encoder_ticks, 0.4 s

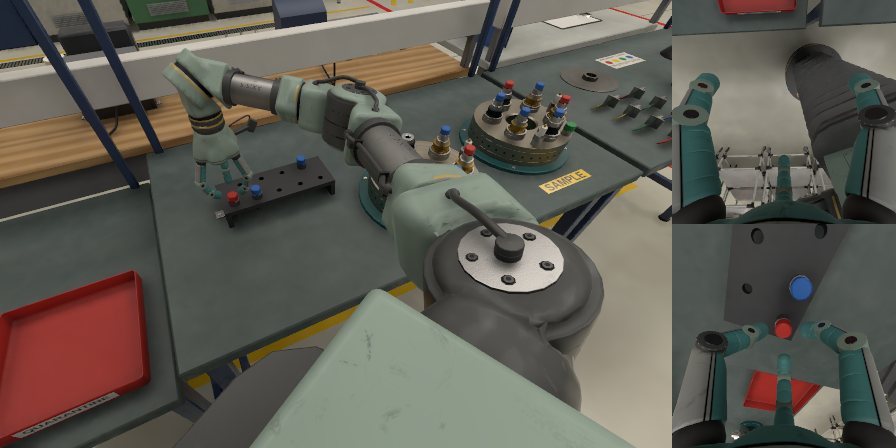R joints 75 43 -70 72 -143 119 23, 585 -348 98, -1 1 -100, -80 60 1, 42, tips 0 -29 146, 25 14 147, -25 15 146. L joints 117 34 -78 117 -103 128 -46, 356 127 364, 0 0 -100, 0 -100 0, 142, tips 0 82 147, 71 -41 147, -71 -41 147. Torso joints 418. Base. Head -53 49. Camera 74 -63 583, 39 -53 -75, -80 -60 0
2907,2537,1257,2864,421,3400,2306,42,0,-29,146,25,14,147,-25,15,146,3382,2433,1160,3380,880,3506,1521,142,0,82,147,71,-41,147,-71,-41,147,418,0,0,2048,1445,2601

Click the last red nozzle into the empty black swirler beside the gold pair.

2905,2538,1258,2865,421,3399,2306,42,0,-29,146,26,15,146,-25,15,146,3382,2433,1160,3380,880,3506,1521,142,0,82,147,71,-41,147,-71,-41,147,418,0,0,2048,1445,2602
